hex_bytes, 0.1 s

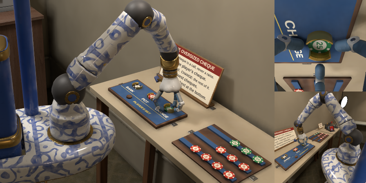R 193 894 1399, 12 98 -16, 99 -10 11, 52, tips 0 -38 135, 29 18 135, -26 14 132. Base. Camera 912, 3 50 86, 100 -5 0

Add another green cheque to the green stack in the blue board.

78A8677C08037FF80DA1C8008278038008008007EE80D814800800800
